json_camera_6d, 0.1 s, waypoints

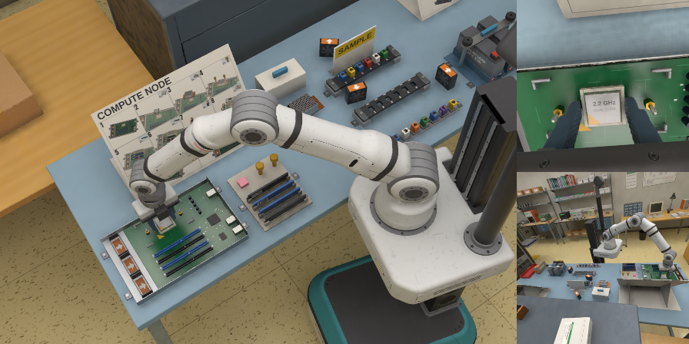R -261 132 1749, 6 54 84, 84 -49 25, 49. Base. Camera 1558, -6 -54 -84
{"arm": {"position": [-0.261, 0.132, 1.749], "rotation": [-0.545, -0.688, 0.479, 0.836, -0.489, 0.248], "gripper": 0.049}, "base": [0.000, 0.000, 0.000]}

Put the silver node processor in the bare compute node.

{"arm": {"position": [-0.261, 0.130, 1.747], "rotation": [-0.546, -0.690, 0.476, 0.835, -0.494, 0.241], "gripper": 0.048}, "base": [0.001, 0.000, 0.000]}
